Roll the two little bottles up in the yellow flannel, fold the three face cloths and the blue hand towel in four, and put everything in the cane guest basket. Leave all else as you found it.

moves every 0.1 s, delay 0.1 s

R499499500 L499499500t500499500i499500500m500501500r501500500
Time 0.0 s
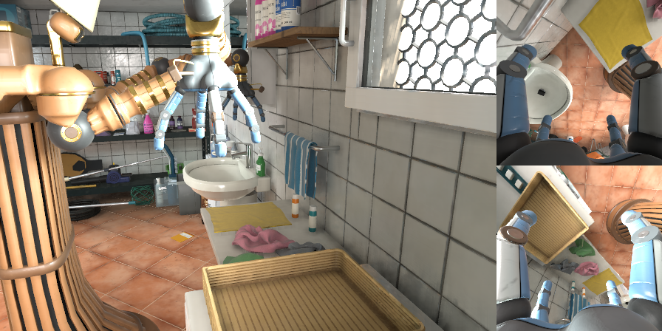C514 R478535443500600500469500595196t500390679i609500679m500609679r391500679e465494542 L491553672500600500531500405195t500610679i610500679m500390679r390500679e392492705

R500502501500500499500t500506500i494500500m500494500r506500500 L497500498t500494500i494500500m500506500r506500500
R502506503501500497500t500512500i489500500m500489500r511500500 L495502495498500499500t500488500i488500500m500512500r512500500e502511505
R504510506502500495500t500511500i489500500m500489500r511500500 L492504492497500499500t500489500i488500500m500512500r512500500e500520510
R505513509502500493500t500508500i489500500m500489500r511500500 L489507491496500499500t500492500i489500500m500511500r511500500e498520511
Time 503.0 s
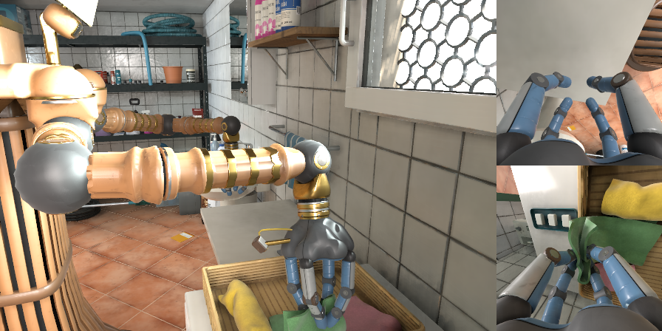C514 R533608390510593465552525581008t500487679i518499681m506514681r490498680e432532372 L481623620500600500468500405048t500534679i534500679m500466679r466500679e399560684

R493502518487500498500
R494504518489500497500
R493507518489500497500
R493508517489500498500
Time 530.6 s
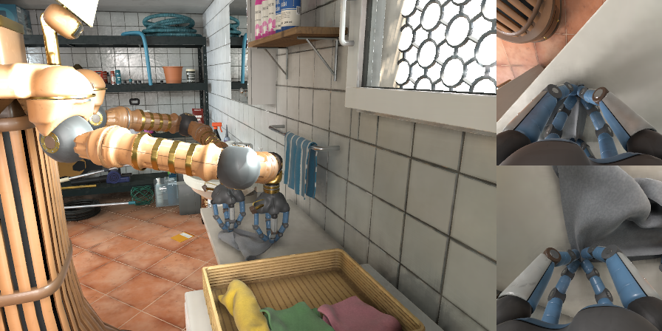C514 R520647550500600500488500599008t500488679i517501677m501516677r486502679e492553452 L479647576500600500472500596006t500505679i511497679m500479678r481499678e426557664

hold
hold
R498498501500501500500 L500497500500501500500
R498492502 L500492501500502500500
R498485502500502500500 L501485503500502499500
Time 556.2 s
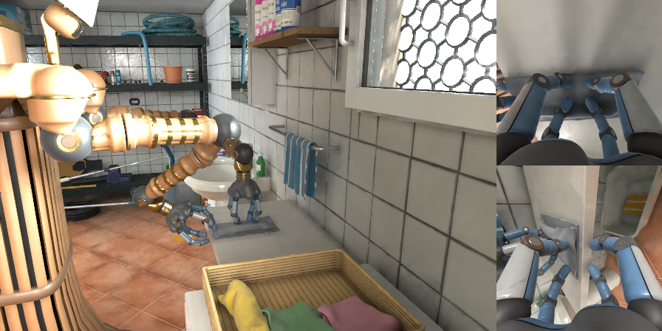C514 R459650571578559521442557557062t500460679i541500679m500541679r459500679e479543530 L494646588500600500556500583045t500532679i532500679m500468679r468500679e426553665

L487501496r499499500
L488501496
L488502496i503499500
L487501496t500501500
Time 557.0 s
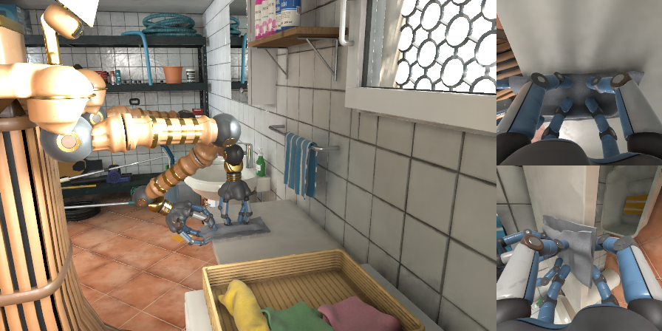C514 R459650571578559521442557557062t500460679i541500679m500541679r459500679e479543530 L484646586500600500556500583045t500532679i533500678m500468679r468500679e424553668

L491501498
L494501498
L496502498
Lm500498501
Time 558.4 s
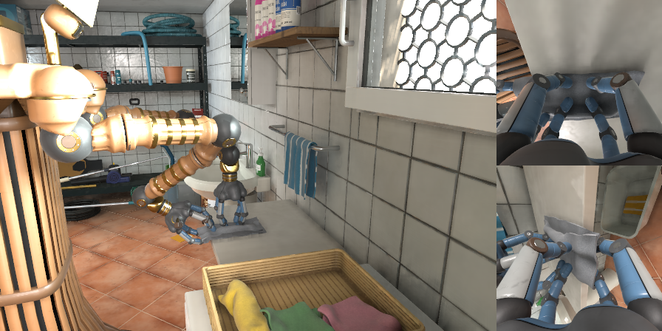C514 R458650571578559521442557557044t500468679i532500679m500532679r467500679e479544530 L481646585500600500556500583045t500532679i532500679m500468679r468500679e423553668

R498499498t500505500i494500500m500494500r505500500 L499492499
R498499498t500505500i494500500m500494500r505500500 L499487500m500498500
R498499498t500506500i494500500m500494500r506500500 L500484500500499500500i500500499m500500499
R498499498t500506500i494500500m500494500r506500500 L501483502500498500500t500499499m500501499r500500499
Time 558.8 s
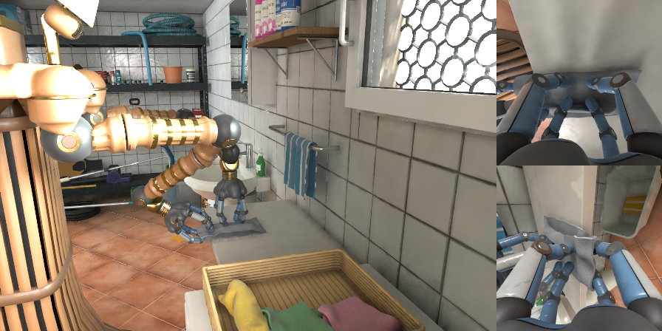C514 R457650570578559521442557557032t500474679i525500680m500525680r473500679e479544530 L481642585500600500556500583047t500533680i533499679m500466679r467500679e423551669

R498499497t500506499i493500499m500493499r506500499 L502483505500497500500i499501500e499490502
Rt500506499i493500499m500493499r506500499 L502483509500496500500m500501500e496489505
R499500498t500506499i493500499m500493499r506500499 L502483513500495500500
R498500498i494500499m500494499r505500500 L502484519501494500500
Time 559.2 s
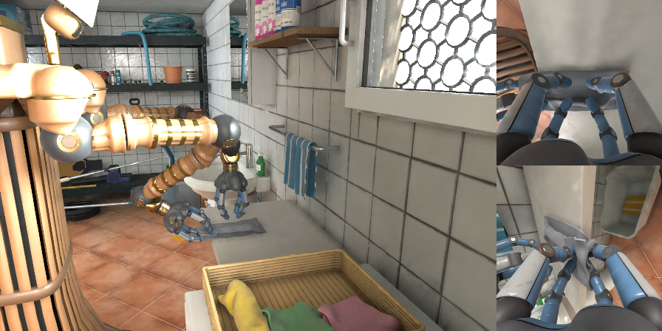C514 R457649570578559521442557557020t500480679i519500679m500519679r479500679e479544530 L482636588500600500552500585045t500532679i533500679m500467679r467500679e421547670

R498499498t500506499i493500499m500494499r505500500 L502484524501493500500
R498499498t500501499i492500498m500494499r506500499 L501483528500493500500
R498500498t500501499i497499498m500493499r507501499 L500483532500493500500e481491515
R498500498m500492499r508501499e500501499 L499485534500492501500e480489515
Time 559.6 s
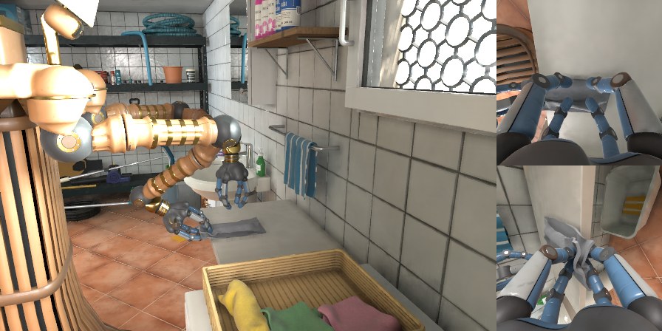C514 R456649569578559521442558557015t500480680i516500681m500515680r482499680e479544530 L483628600500600500542500591045t500532679i533500679m500467679r467500678e413542678

R499499498m500491498r503501498e500497500 L498486536500492500500e479491516
R499499498t500506497i491500496m499492495r508501495 L498489537500493500500e479493514
Rt500512495i483500492m499484490r517502491 L498494536500494500500
Rt500516491i476500487m499478485r524502486 L498498533501495500500
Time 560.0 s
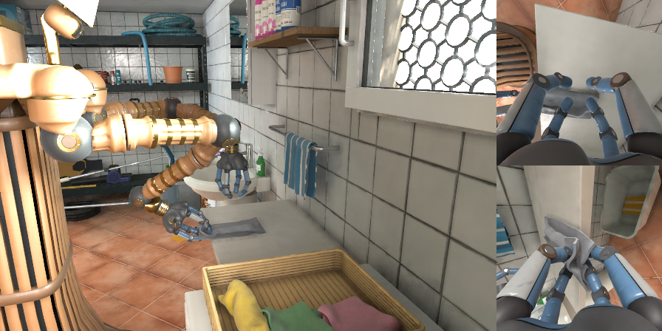C514 R456649569578559521442557557013t500480680i516500680m501512681r483498680e479544531 L482623617500600499532501595045t500532679i533500679m500467679r467500678e402538685

Rt500517491i476500486m499476485r524502486 L497500529501495500500
Rm497478486 L498499523501496500500
L498499515
L499499508500499500500
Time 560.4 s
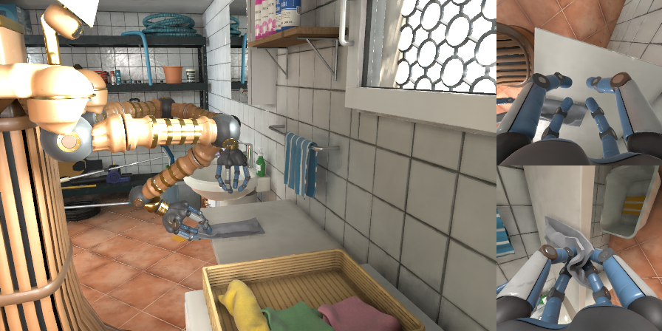C514 R456649569578559521442558557010t500481680i513501679m503511679r487497679e479544531 L482623629500600500526500597045t500532679i533500679m500467679r467500678e396539688

L499499502500499500500
hold
hold
hold
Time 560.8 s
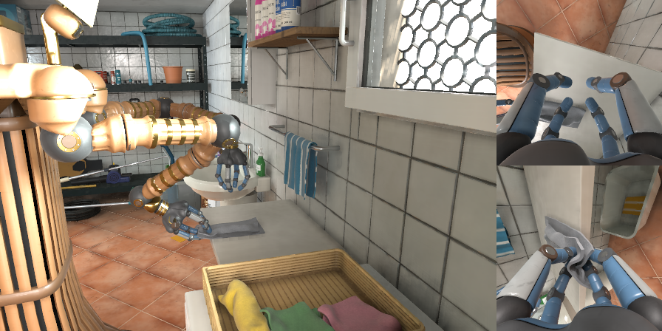C514 R456649569578559521442558557010t500481680i513501679m503511679r487497679e479544531 L481623630500600500525500597045t500532679i533500679m500467679r467500678e395539688

hold
R500495499500500502500
R501490499499500504500
R503485499498500507500 L500499499
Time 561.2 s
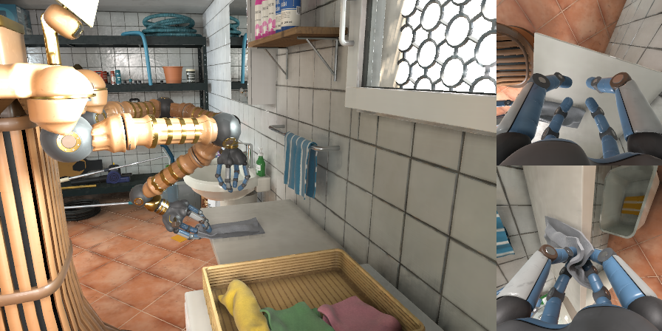C514 R456647569577561520440556557010t500481680i513501679m503511679r487497679e480541529 L481623630500600500525500597045t500532679i533500679m500467679r467500678e395539688

R504482501498500509500
R507481501498500510500e514465471
R509480501497500512500e512463467
R512480502497500513500e511465462
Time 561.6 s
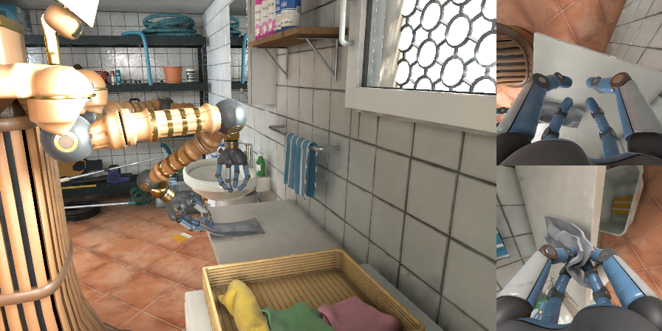C514 R459640570566573517432549555010t500482680i513501679m503511679r487497679e485527517 L482623630500600500525500597045t500532679i533500679m500467679r467500678e396539688

R514482503497500513500e511467459
R515484503497500513500t500516491e508471461
R516486503497500513500 L499499499
R517488504497500513500
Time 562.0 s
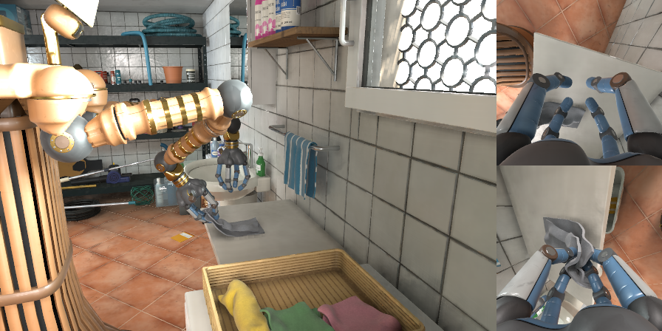C514 R464634571553583514425539553010t500482680i513501679m503511679r487497678e488517505 L482623630500600500525500597045t500532679i533500679m500467679r467500678e395539688

R517490503497499513500
R517490503497499513500
R517491503497500513500
R518492504497500513500e501494480
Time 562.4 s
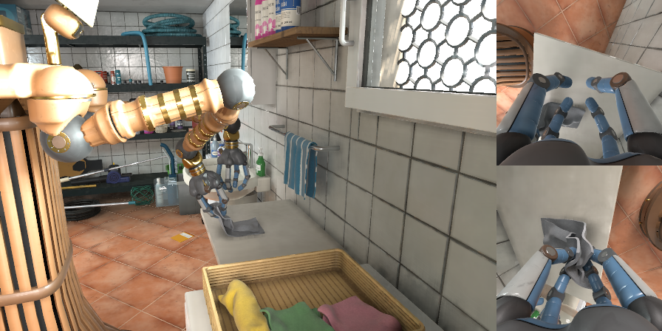C514 R472630573534594509418525551009t500482679i513501679m504511679r488497678e490509489 L481623630500600500525500597045t500532679i533500679m500467679r467500678e395539688

R518494504497500513500
R518496504497500513500
R518498503497500513500
R518500504497500513500
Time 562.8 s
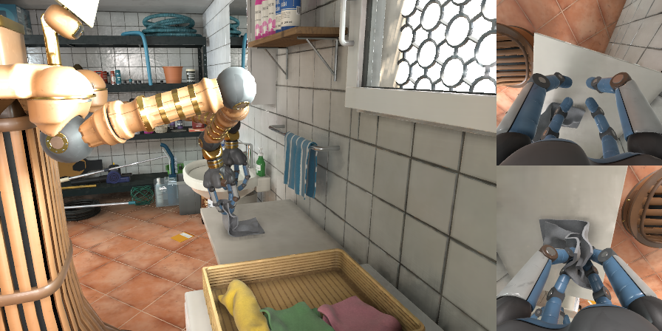C514 R480628575514599504414511550009t500483679i514502679m504511679r488497678e491510482 L481623631500600500525500597045t500532679i533500679m500467679r467500678e395539688

R519502504497500513500e505519497
R518503504497500513500e505522500
R518503504497500512500e505525503
R518505504497500512500e504526507
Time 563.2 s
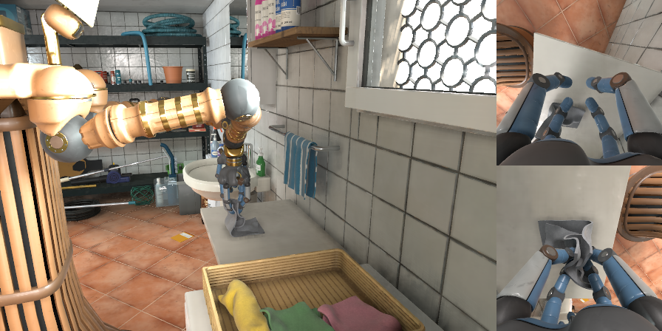C514 R487629577495600499413496550009t500483679i514502680m504511680r488497678e493519482 L481623630500600500525500597045t500532679i533500679m500467679r467500678e395539688

R519506504497500512500e503527511
R519509504497500511500e502528513
R519511504497500510500
R518513504498500509500
